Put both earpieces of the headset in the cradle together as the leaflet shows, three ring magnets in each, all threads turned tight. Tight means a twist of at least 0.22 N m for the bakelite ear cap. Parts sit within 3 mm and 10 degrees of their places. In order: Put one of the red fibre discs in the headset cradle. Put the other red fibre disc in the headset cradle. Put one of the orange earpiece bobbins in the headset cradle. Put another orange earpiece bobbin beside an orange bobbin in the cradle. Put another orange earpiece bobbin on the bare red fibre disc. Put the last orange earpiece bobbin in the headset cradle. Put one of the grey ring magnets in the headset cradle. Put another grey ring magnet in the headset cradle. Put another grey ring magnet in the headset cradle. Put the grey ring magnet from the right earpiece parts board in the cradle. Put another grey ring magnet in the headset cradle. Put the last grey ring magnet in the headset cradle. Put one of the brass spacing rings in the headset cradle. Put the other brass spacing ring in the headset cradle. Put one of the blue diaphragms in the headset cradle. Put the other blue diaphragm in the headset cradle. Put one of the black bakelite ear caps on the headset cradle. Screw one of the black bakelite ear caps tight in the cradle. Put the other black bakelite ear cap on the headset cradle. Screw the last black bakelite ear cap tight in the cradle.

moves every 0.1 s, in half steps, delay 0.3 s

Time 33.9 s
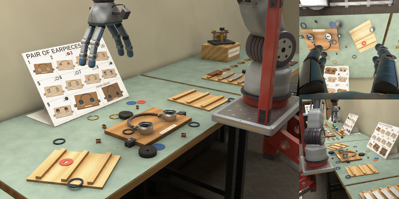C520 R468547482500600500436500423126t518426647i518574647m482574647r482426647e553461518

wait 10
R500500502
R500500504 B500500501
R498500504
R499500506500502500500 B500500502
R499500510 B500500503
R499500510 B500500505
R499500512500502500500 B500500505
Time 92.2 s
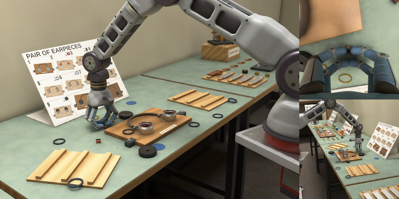C520 R451625537500600500421500438007t518488631i518511630m482505631r482493631e515501503

R500498500t500503498r500506497
R500492500m500495497
R504482498
R519462490500498500500
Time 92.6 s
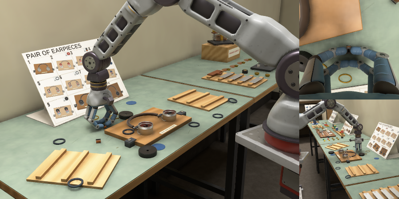C520 R451625537500600500421500438007t518488631i518511631m482505631r482493631e515501503

R538444482500494500500
R563434471500488500500
R586438458500482498500
R600446453500480498500
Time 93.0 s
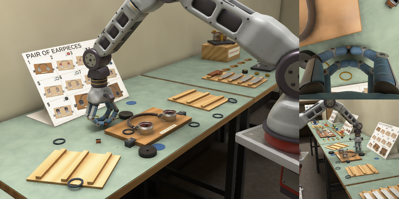C520 R454619536500600500422500437007t518488630i518511631m482505631r482493631e519493501

R600462453500480498500
R588476458498484500500
R573488464498488500500
R552500474500494498500
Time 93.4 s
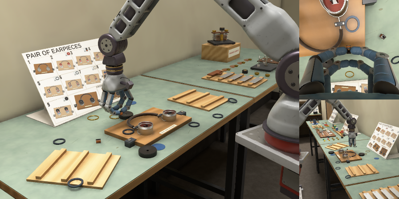C520 R473606527500600501431500428007t518488630i518511631m482505631r482493631e533475494

R530506483
R515508492
hold
R500502500
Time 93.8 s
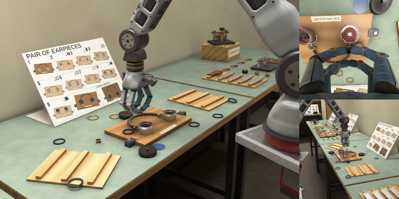C520 R486604520499600500436500423007t518488630i518511631m482505631r482493631e539469491

hold
hold
hold
hold
R502504500
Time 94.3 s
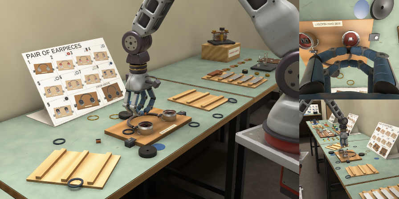C520 R488605519500600500436500423007t518488630i518511631m482505631r482493631e540469490

R504508498
R509514493
R511522491500502500500
R509528493500504500500
R506530495
R504524498
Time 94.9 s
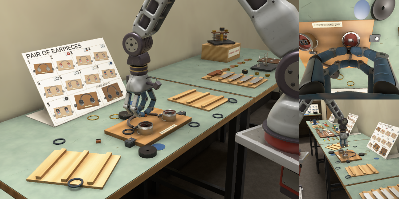C520 R489608518500600500436500423007t518488630i518511631m482505631r482493631e539470491

R502516500
R500508500
R500504500
hold
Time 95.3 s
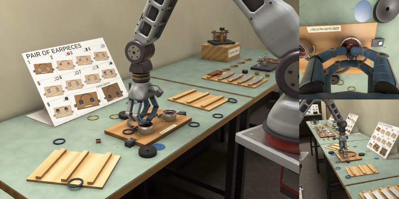C520 R490613517500600500435500424007t518488630i518511631m482505631r482493631e536472492

Rt500502499i500497498m500496498r500504498
Rt500501500i500499500m500499500r500501500
Rt500499500i500501500m500501500r500499500
hold
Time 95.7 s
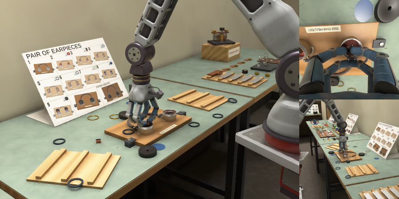C520 R490614517500600500435500424007t518488630i518511631m482505631r482493631e536472492

Rm500501499r500499499
Rt500499500i500501500
Rt500496500i500503500m500503500r500497500
Rt500494500i500505500m500506500r500494500
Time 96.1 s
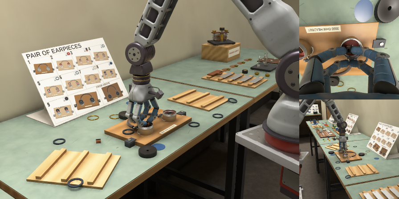C520 R490614517500600500435500424010t518487631i518512631m482507631r482492631e536472492

Rt500494500m500508500r500493500
Ri500501500
Rt500497501
hold
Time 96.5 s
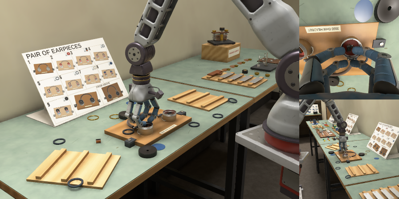C520 R490614517500600500435500424018t518483630i518516631m482512631r482487631e536472492

R500502500
Rt500499501
Rt500500501
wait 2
R498496500t500497502i500503500m500503500r500497500
R492488499
R473478491500494500500t500498501
R450474483500484500500t500501499
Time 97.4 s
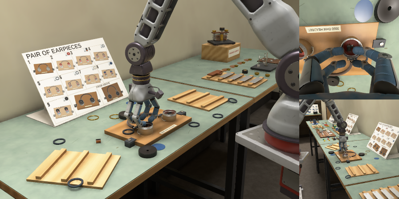C520 R490614517500600500435500424019t518481630i518516631m482515631r482484631e536472492

R427480478500470500500t500503499
R415492475500458500500
R410504471500450500500
R410510471500448500500
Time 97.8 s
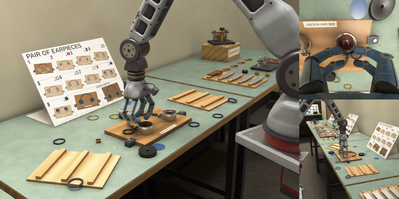C520 R483609515500600500441500419024t518479631i518519631m482518631r482482631e534473489

R415518473498450500500
R421524476498452502500
R431530479500462502500
R446534484500474502500
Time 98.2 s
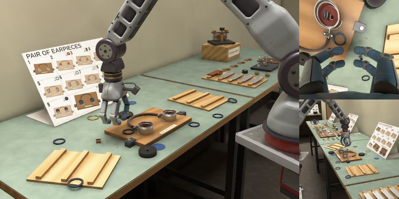C520 R463610509501600500475501403022t518481631i518519631m482518631r482482631e523481486

R467532490500486500500
R483526496500494500500
R494516497
R498506498
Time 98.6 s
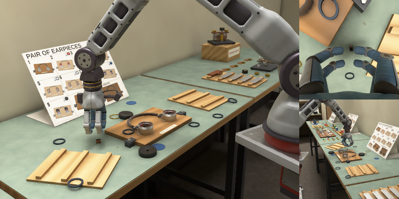C520 R450617505500600500500500400022t518481631i518519631m482518631r482482631e515490484

R500502500
hold
hold
hold
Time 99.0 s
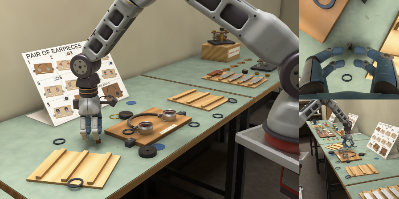C520 R448620505500600500501500400022t518481631i518519631m482518631r482482631e513492485

hold
R500502498
R500502496500496500500
R500506496500490500500
R500512496500484500500
R500516498500488500500
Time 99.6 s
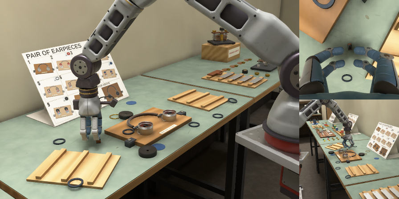C520 R448620504500600500502500400022t518481631i518519631m482518631r482482631e513492484

R500516498500494500500
R500514500
R500510500
R500506500
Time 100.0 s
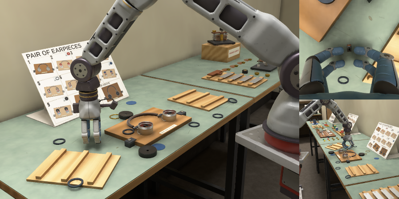C520 R448623504500600500510500401022t518481631i518519631m482518631r482482631e512493484

hold
hold
Rt500502500i500498500m500498500r500502500
Rt500505500i500495500m500494500r500505500
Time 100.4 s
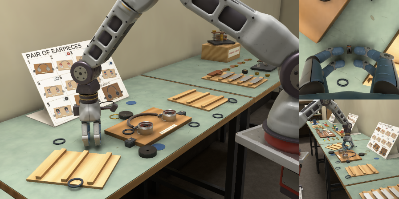C520 R448625504500600500511500401021t518481631i518519631m482518631r482482631e511495485

Ri500495500r500505500
Rt500504500i500495500m500494500r500505500
Rt500503500i500495500m500494500r500505500
Rt500503500i500495500m500494500r500505500
Rt500503500i500494500m500494500r500505500
Rt500499499i500500499m500495499r500505499
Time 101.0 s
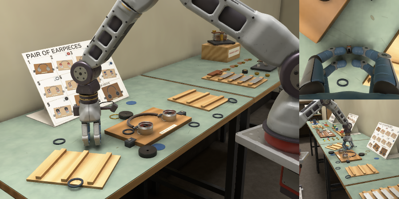C520 R448625504500600500511500401011t518487631i518513631m482512631r482487631e511495485

Rt500498499r500505500
Rt500502498i500496497m500497498r500502498
Rt500504499i500494498r500503498
Rt500504499i500494498m500497497
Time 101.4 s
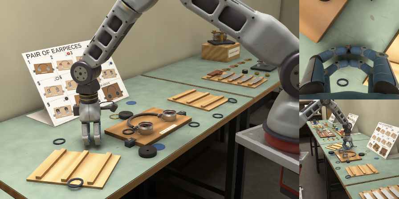C520 R448625504500600500511500401008t518488631i518511632m482506631r482492631e511494485

Rm500497498
hold
hold
R502494502
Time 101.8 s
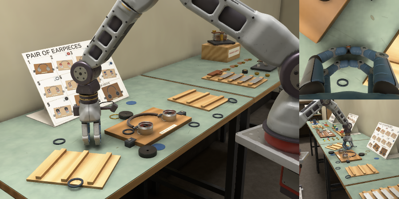C520 R448625504500600500511500401007t518488631i518510631m482505630r482493630e511495485

R508486503
R525474509500508500500
R542464518500518500500
R559458524500536500500
R567456527500550500500
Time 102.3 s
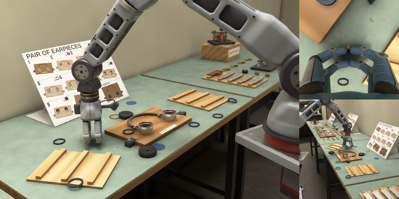C520 R450623504500600500510500400007t518488631i518510631m482505630r482493630e512493485

R569458527500558500500
R569462527500560500500
R569466525500560500500
R567468525500556498500
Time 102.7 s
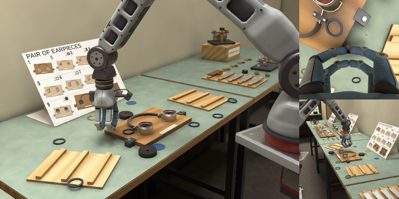C520 R465613510500600500475500403007t518488631i518510631m482505630r482493630e524480487

R563474521500544498500
R554482518500530500500
R542492514500518500500
R529500509
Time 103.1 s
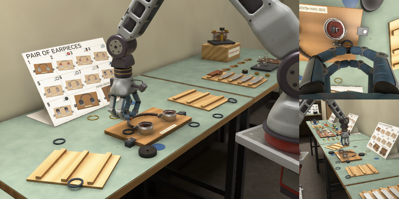C520 R479606515500600500439500421007t518488631i518510631m482505630r482493630e535472488

R515504504500502498500
hold
R500502500
hold
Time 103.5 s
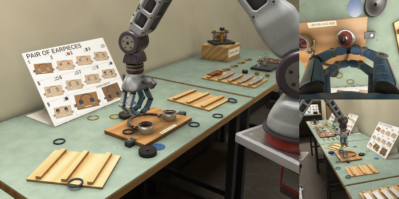C520 R486605517500600500432500426007t518488631i518510631m482505630r482493630e539469489

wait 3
R502502498
R506506495500498500500
R509514491500494500500
R511522489500492500500
R509528491500492500500
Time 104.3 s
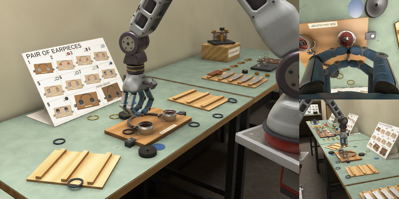C520 R486606517500600500432500426007t518488631i518510631m482505630r482493630e538469489

R506530495500492500500
R504526498
R502516500
R500508500
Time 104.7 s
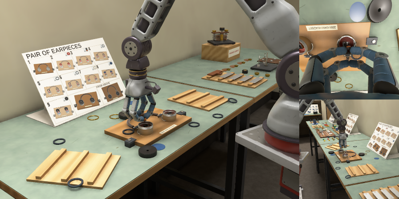C520 R488611515500600500437500423007t518488631i518510631m482505630r482493630e536471490

R500504500
hold
Ri500496499r500502499
Rt500501500i500499500m500499500r500501500
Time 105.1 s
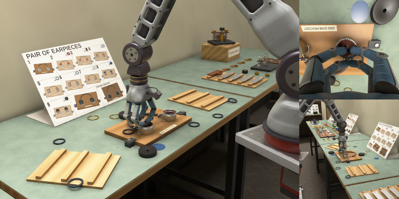C520 R488614515500600500438500422007t518488631i518510631m482505630r482493630e535473491

Rt500499500i500501500m500501500r500499500
hold
Rt500499500m500501500r500499500
Rt500499500i500501500m500501500r500499500
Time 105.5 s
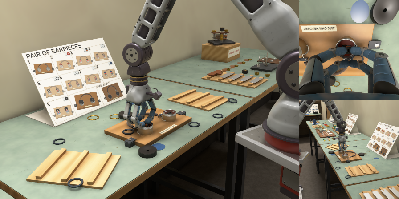C520 R488614515500600500438500422007t518487631i518511631m482506631r482492631e535473491

Rt500497500i500504500m500503500r500497500
Rt500495500i500506500m500504500r500496500
Rt500497500i500506500r500496500
Ri500505500
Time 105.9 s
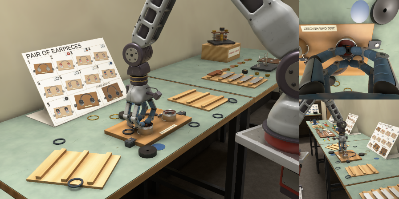C520 R488614515500600500438500422010t518486631i518511631m482507631r482491631e535473491

Rt500501500
Ri500503501
hold
hold
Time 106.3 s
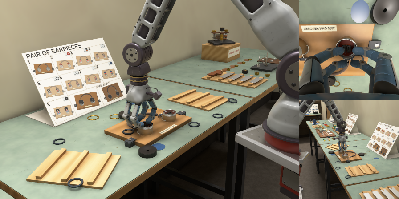C520 R488614515500600500438500422018t518482631i518516630m482511631r482487631e535473491

R498494500t500499499i500504501m500506500r500495500
R496488498500496500500t500495499i500508501m500510500r500492500
R486482498500480500500t500492500i500509500m500513500r500489500
R474484497500460500500t500490500i500509500m500513500r500488500
R468494497500436500500t500490500i500509500m500513500r500488500
R467508495500418500500i500506500
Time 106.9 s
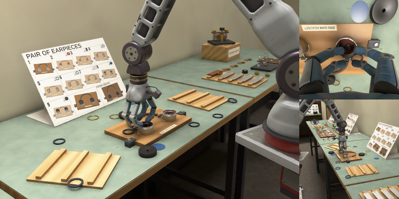C520 R488612515500600500440500420026t518480631i518522631m482517631r482482631e535472490

R467516495500412500500t500496500
R470518497500416500500
R474518497500428500500
R475518497500442500500
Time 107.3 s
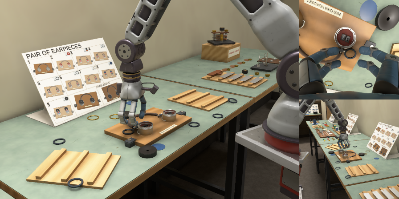C520 R481612514500600500487500401046t518469631i518531631m482531631r482469631e532475489

R482518498500464500500
R486518498500482500500
R492512499
R496506500
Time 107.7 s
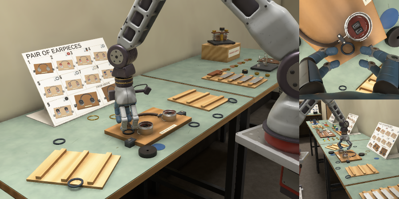C520 R475616513500600500536500407048t518468631i518532631m482532631r482468631e527479490

R498500500500500502500
hold
R500500500
hold
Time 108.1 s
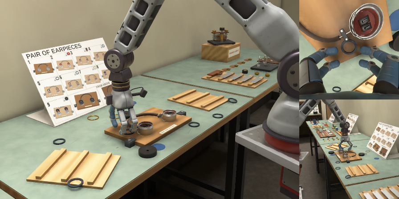C520 R474618513500600500540500408048t518468631i518532631m482532631r482468631e526480490

hold
R500502500
R498506500
R498508500
R498508498
R498508498
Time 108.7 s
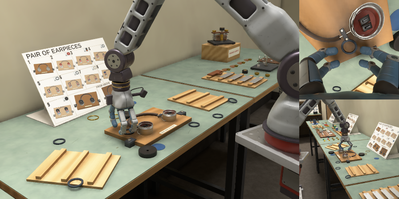C520 R474618513500600500540500408048t518468631i518532631m482532631r482468631e525480490

R500510500
R500510502
R500510500
R500508500
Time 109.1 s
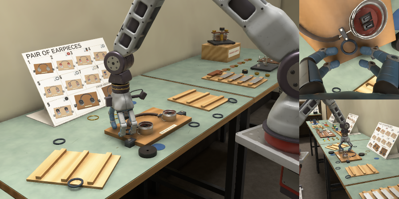C520 R473620513500600500540500408048t518468631i518532631m482532631r482468631e524482491

R500508500
R500500500
hold
hold
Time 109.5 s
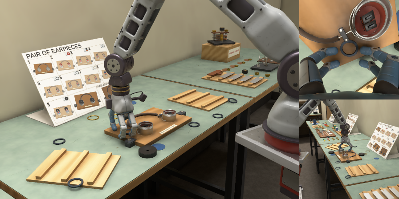C520 R473622513500600500540500408048t518468631i518532630m482532631r482468631e524482491

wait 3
Rt500502500i500497500m500497500r500503500
Rt500506500i500493500m500494500r500507500
Rt500509500i500490500m500490500r500510500
Rt500506500i500495500m500495500r500505500
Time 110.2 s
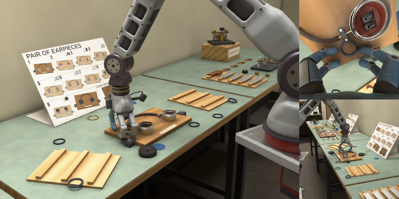C520 R473622513500600500540500408047t518469631i518532631m482532631r482469631e524482491

Rt500499500i500500501m500495500r500505500
Rt500499499i500497499m500499499r500501499
Rt500501498i500494497m500497498r500503498
Rt500502499i500495498
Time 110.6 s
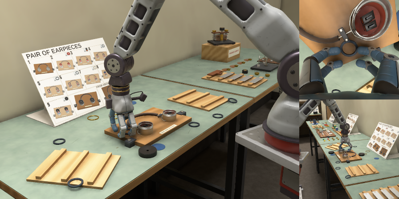C520 R473622513500600500540500408037t518473630i518526631m482523630r482477630e524482491

Rt500504499i500494499m500496499r500503499
hold
Ri500495499m500498500r500502500
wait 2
R498496498
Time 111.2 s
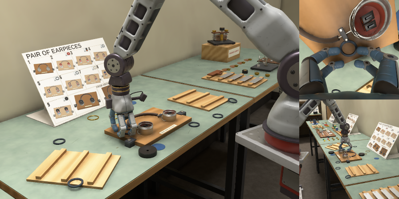C520 R473621513500600500540500408035t518474630i518525630m482519629r482481629e524482491

R495490494500502500500
R491474487500514500500
R490460485500528500500
R497452492500546500500
R506452501500562500500
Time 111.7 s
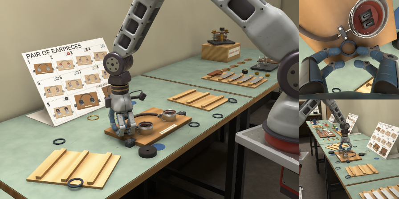C520 R472619512500600500536500407035t518474630i518525631m482519629r482481629e525481489

R515460510500572500500
R522468520498574500500
R527476525498574500500
R531482527500570500500
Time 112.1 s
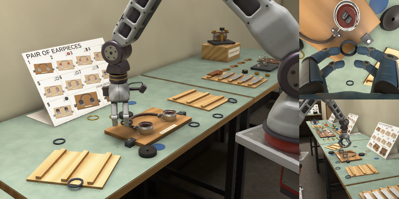C520 R472610511500600500501500400035t518474630i518525631m482519629r482481629e529476487

R531488527500558500500
R529492527500544498500
R524498520500524498500
R520502514500510500500
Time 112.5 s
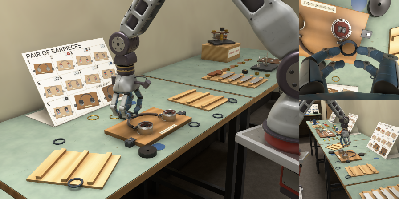C520 R478605516500600500450500413035t518474630i518525631m482519629r482481629e534472489

R511504509
R504502504
R502502500
hold
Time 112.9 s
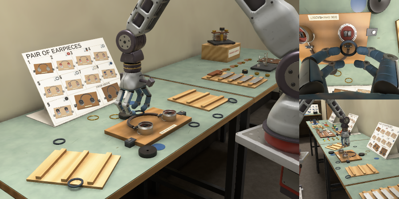C520 R484605520500600500436500423035t518474630i518525631m482519629r482481629e538471491

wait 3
R502502498
R508504495
R517512488
R522518482
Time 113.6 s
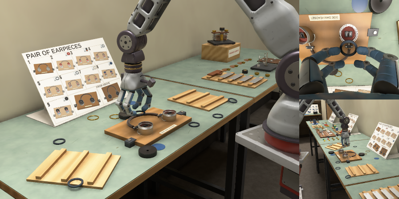C520 R484605520500600500436500423035t518474630i518525631m482519629r482481629e538471491

R520526482
R515530486
R509528493
R504518498
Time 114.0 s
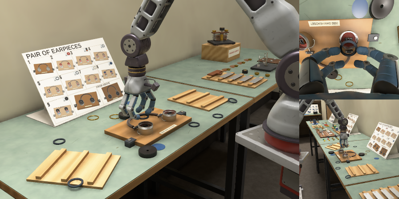C520 R488609517500600500436500423035t518474630i518525631m482519629r482481629e537470491

R500510500
hold
R500502500
Rt500503499i500496499
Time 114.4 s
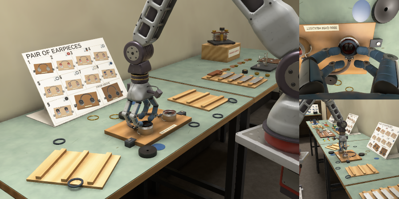C520 R489613516500600500436500423035t518474630i518525631m482519629r482481629e536472491

Rt500501500i500499500
Rt500499500i500501500
Rm500501500r500499500
Rt500498500i500502500m500502500r500498500
Rt500497500i500504500m500507501r500493501
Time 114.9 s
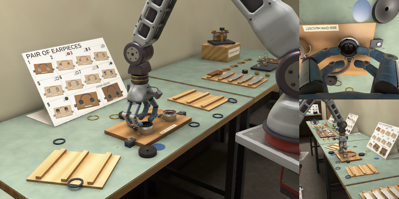C520 R489614516500600500436500423035t518474631i518525631m482519629r482481629e535472492

Rt500496500i500505500m500508501r500492501
Rt500498500
Ri500504500
Ri500501500m500503501r500497501
